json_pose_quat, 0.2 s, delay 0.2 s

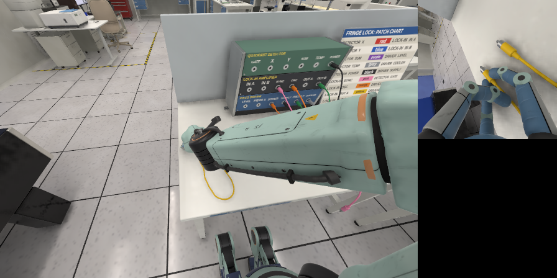R 464 214 876, 75 19 -64, -62 -16 -77, 20, tips 0 29 108, 12 5 145, -11 5 144. Base. Head -9 49. Camera 96 198 1276, 65 -10 -75, -15 -99 0
{"arm": {"position": [0.464, 0.214, 0.876], "rotation": [0.334, -0.716, 0.554, -0.262], "gripper": 0.020, "thumb": [0.000, 0.029, 0.108], "index": [0.012, 0.005, 0.145], "middle": [-0.011, 0.005, 0.144]}, "base": [0.000, 0.000, 0.000], "head": [-0.150, 0.851]}

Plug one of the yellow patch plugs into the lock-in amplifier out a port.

{"arm": {"position": [0.460, 0.214, 0.906], "rotation": [0.335, -0.712, 0.556, -0.267], "gripper": 0.005, "thumb": [0.000, 0.029, 0.109], "index": [-0.001, 0.004, 0.139], "middle": [0.001, 0.005, 0.139]}, "head": [-0.153, 0.851]}
